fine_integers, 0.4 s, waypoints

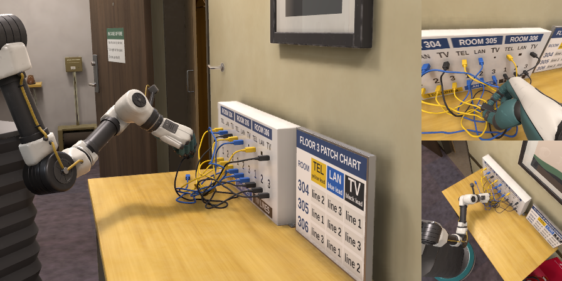R 476 -376 140, 54 10 -84, 20 -98 1, 3, tips 17 34 124, 16 59 125, 7 45 62, -10 43 56, -22 42 51. Base. Camera -886 -1275 496, 84 50 -19, 51 -86 -2
47636,-37550,13978,-29492,-2946,-8829,303,1750,3427,12448,1625,5913,12528,687,4547,6241,-982,4308,5616,-2182,4173,5070,0,0,0

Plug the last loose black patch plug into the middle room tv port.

47875,-41512,15567,-30361,1580,-9118,0,1757,4632,12036,1802,4712,12108,685,4551,6237,-1004,4248,5599,-2147,4175,5060,6,-3,0
